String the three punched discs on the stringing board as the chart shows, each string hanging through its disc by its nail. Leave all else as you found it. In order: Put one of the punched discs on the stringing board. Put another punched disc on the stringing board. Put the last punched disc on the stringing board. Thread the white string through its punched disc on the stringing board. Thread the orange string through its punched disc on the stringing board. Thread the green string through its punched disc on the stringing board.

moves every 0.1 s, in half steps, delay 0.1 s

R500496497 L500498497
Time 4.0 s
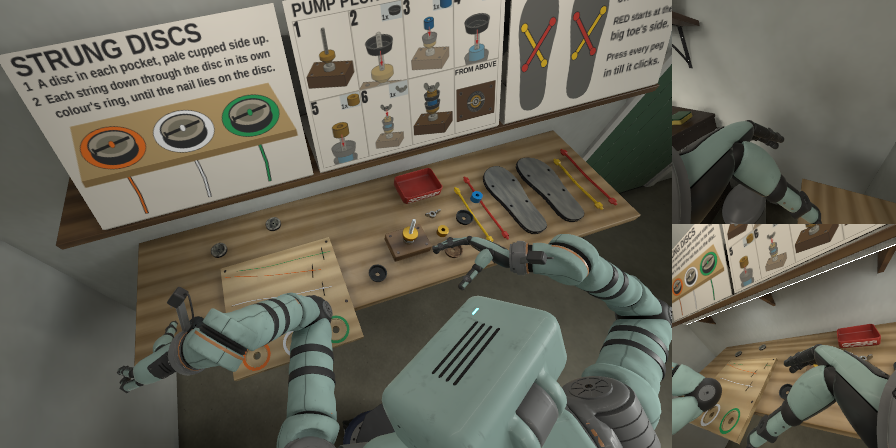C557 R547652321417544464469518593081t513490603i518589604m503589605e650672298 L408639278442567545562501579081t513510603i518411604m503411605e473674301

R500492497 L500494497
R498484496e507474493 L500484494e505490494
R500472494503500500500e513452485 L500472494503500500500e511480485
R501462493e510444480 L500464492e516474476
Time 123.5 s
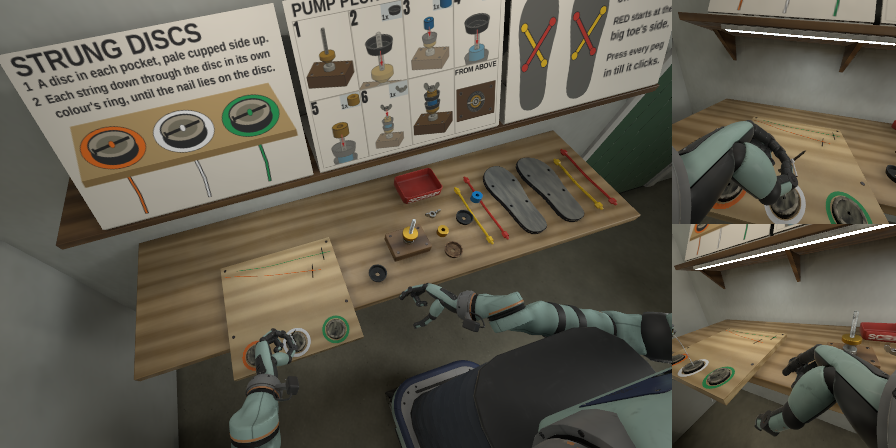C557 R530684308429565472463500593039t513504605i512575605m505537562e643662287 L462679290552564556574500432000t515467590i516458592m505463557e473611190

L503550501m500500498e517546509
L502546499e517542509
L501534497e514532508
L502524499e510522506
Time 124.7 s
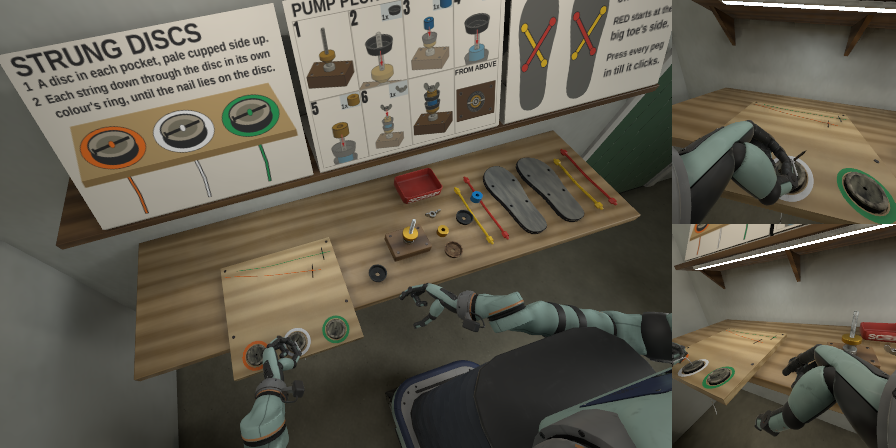C557 R530684308429565472463500593039t513504605i512575605m505537562e643662287 L462693290552564556574500432000t514467590i516458592m506463556e478625193

L502504503483498519500
L502506503478498522500
L502506503475500524500
L501506502473500525500e450436561
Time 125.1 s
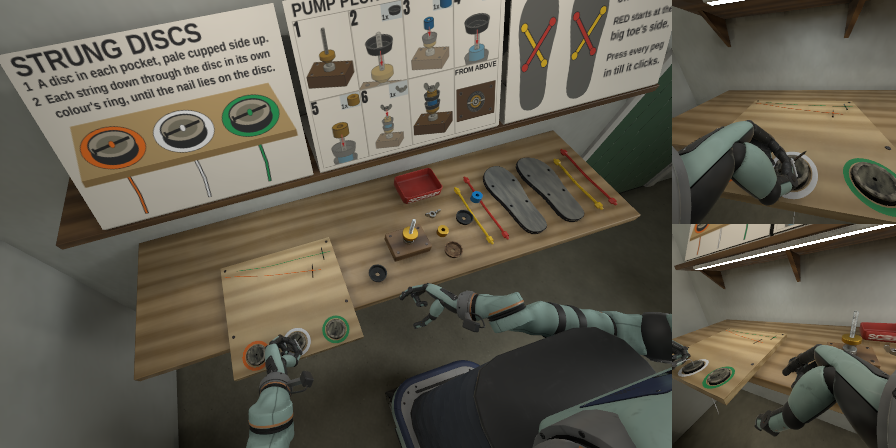C557 R530684308429565472464500593039t513504605i512575605m505537562e643662287 L462695291540580545574501433000t514467591i516458592m506463556e468613201

L499508503473500525500
L499508503473500525500t500498499i501504497
L498504501475500524500t500497499
L498504501479500519500m500500499
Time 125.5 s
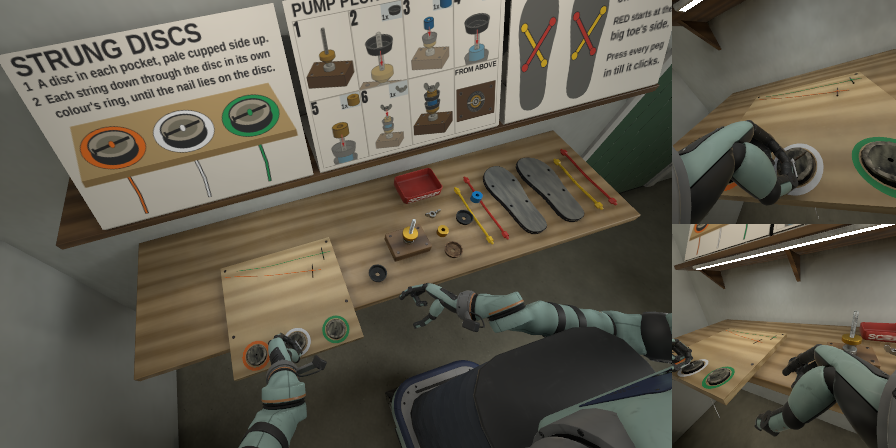C557 R530684308429565472463500593039t513504605i512575605m505537562e643662287 L461698291524593528574501433000t514467590i516458592m506463556e461604213

L500502500483500514500
L502500499489500509500t500498499
hold
L500500500498500501500
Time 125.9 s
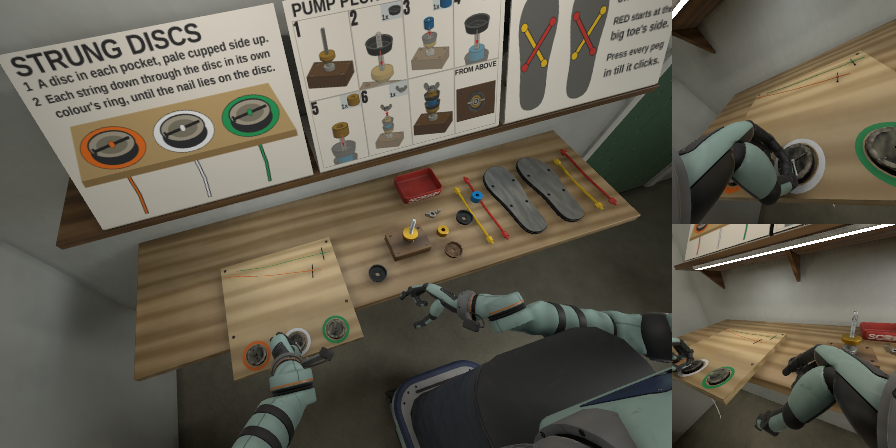C557 R530684308429565472463500593039t513504605i512575605m505537562e643662287 L460699291517597519575500433000t515467590i516458592m506463556e460603217

hold
Lt500497500
L502498499t500496499
Lm500500499
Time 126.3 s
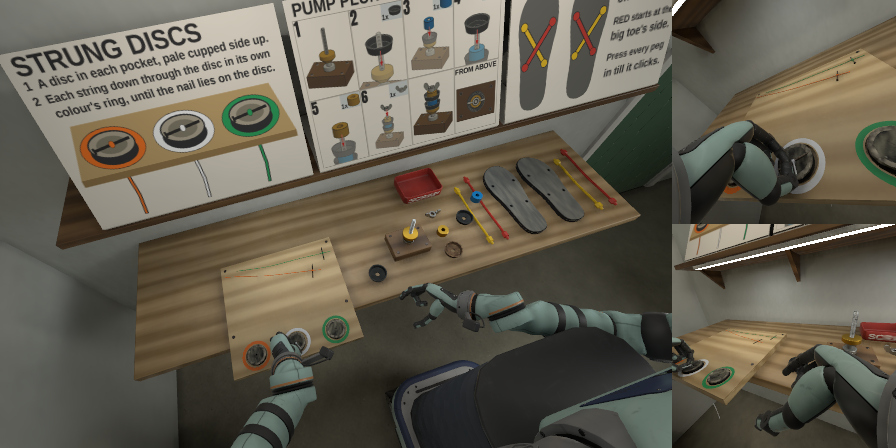C557 R530684308429565472463500593039t513504605i512575605m505537562e643662287 L460699291517597519574500433000t515467590i516458592m506463555e460603217

Li501505496
Lt500497499
hold
hold
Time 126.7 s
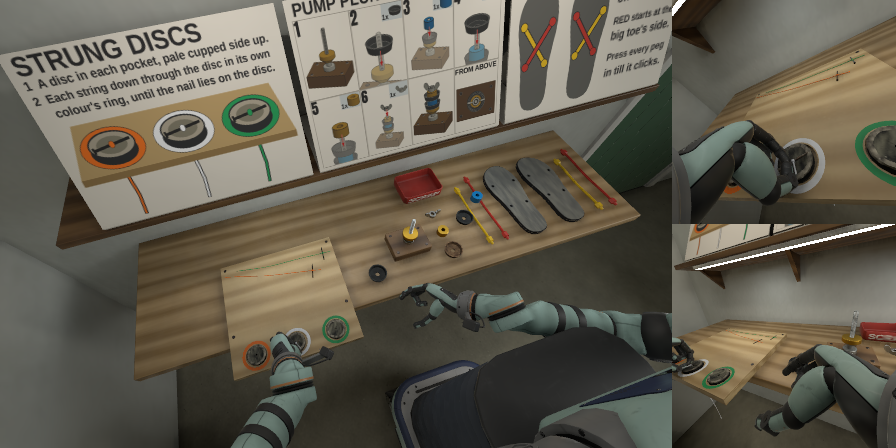C557 R530684308429565472463500593039t513504605i512575605m505537562e643662287 L460699291517597519574500433000t515467590i516458592m506463555e460603217

hold
hold
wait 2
Lt500498499i500503498
Lt501500500i500501500
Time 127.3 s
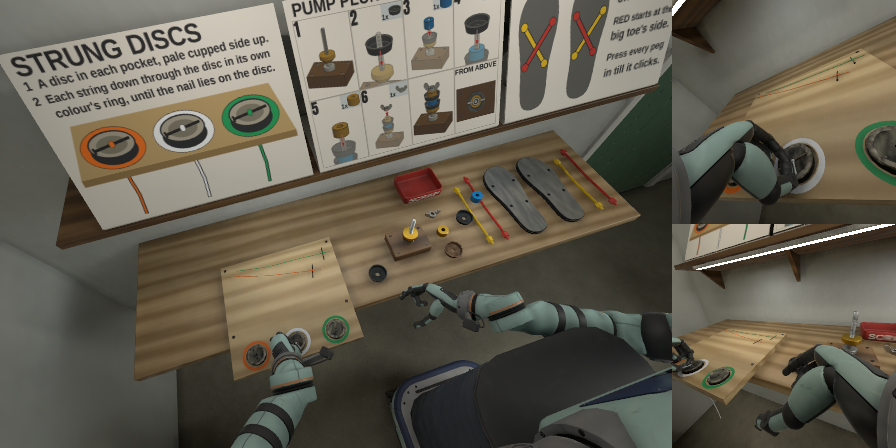C557 R530684308429565472463500593039t513504605i512575605m505537562e643662287 L460699291517597519574500433000t515467590i516458592m506463555e460603217

Lt500501500i500499500
Lt500502500i500498500
Lt500503500i500497500
Lt500503500i500497500
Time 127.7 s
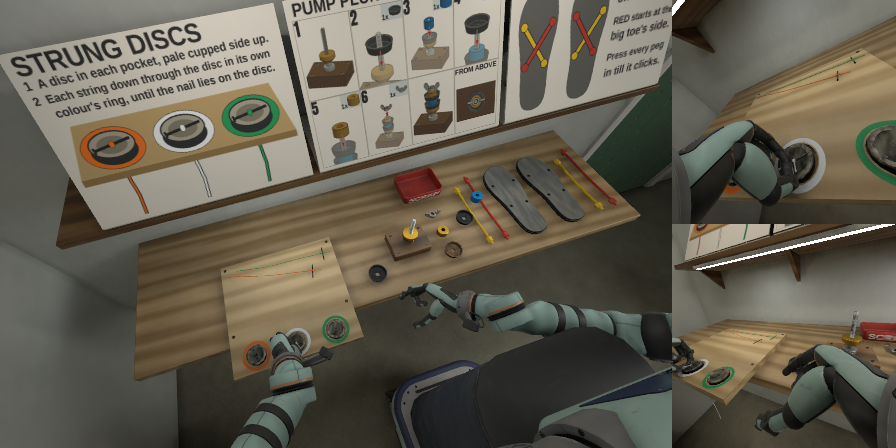C557 R530684308429565472463500593039t513504605i512575605m505537562e643662287 L460699291517597519575500433000t515469590i516456592m506463555e460603217

Lt500508501i499490500m500500503
Lt500509501i499492500m500500505
Lt499509501i499494500m500500505
Lt499508501i499497500m500500504
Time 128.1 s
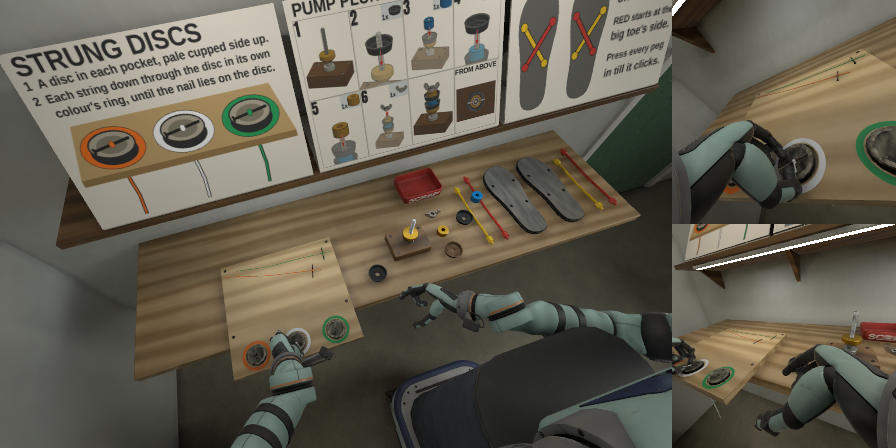C557 R530684308429565472463500593039t513504605i512575605m505537562e643662287 L460699291517597519574500433006t515475590i515448591m506463558e460603217

Lt499502501m500500503
Li500501500
Lt500497500i501504499m500500499
Lt500497499m500500497
Lt500497499i500503499
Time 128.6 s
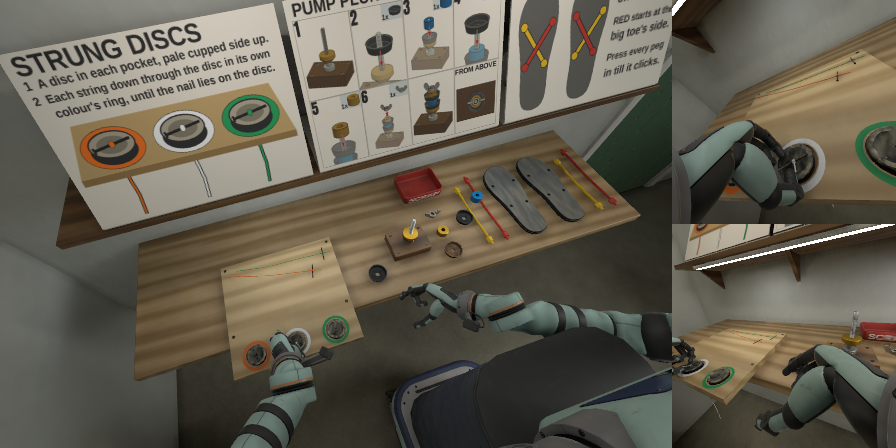C557 R530684308429565472463500593039t513504605i512575605m505537562e643662287 L460699291517597519574500433009t515477590i515448591m506463561e460603217

L499488498t500497499m500500497
L497466495t500498500i499497501m500500503
L501452502504496500500t500500501m500501503
L507452517511486496500
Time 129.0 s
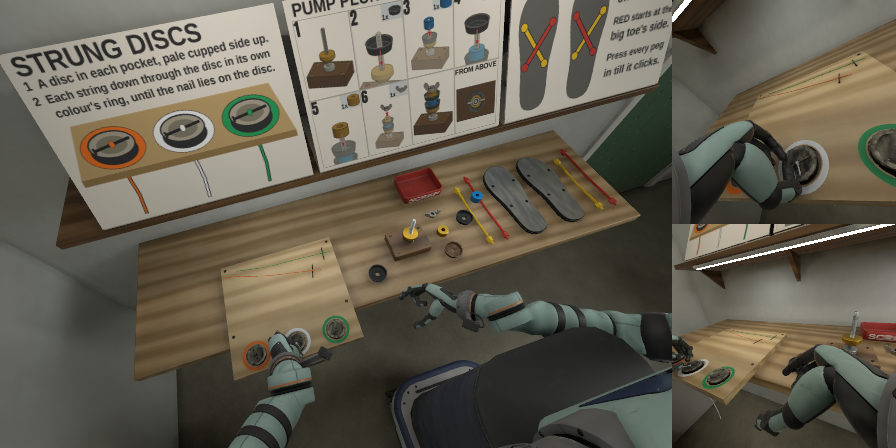C557 R530684308429565472463500593039t513504605i512575605m505537562e643662287 L459696290517597519575500433004t515474589i515450590m506463559e460600216

L512462532518476494500m500500502
L516478548523470491500e505536504
L520492555528466488500e509560508
L522494559529464490500e521584500
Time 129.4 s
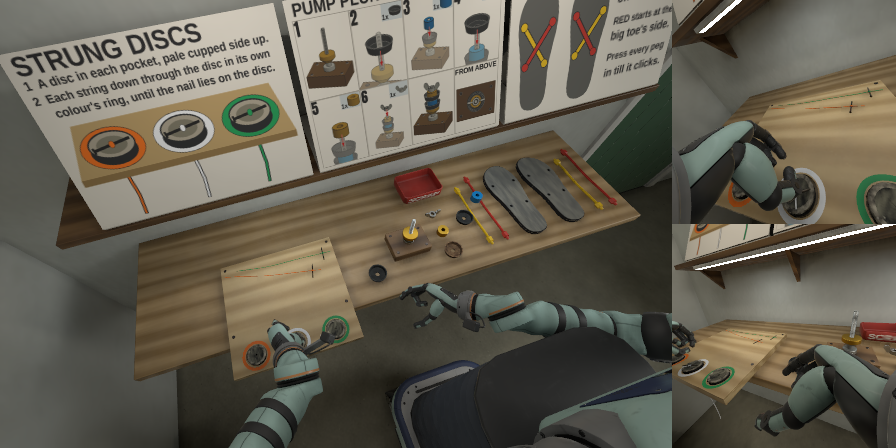C557 R530684308429565472463500593039t513504605i512575605m505537562e643662287 L461688298517593534585504447006t515474590i515447591m506464562e460601216

L524494558529462490500e534604492
L524494558529462490500e551618492
L524494558530462492500e566624499
L524494558530462492500e581624509
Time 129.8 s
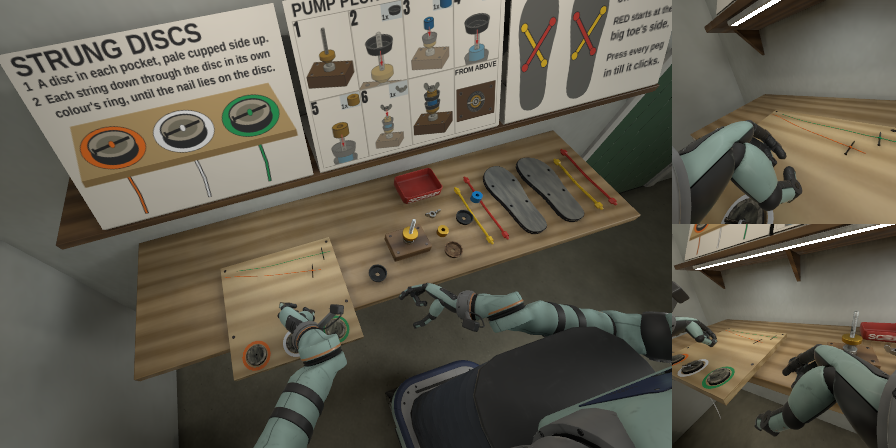C557 R530684308429565472463500593039t513504605i512575605m505537562e643662287 L466687314509580559597505478006t515474590i515447591m506464563e471629216

L523498556527464491500e593616520
L519504554526468492500e599602531
L514512545520476495500e589576534
L509520532511488498500e564548528
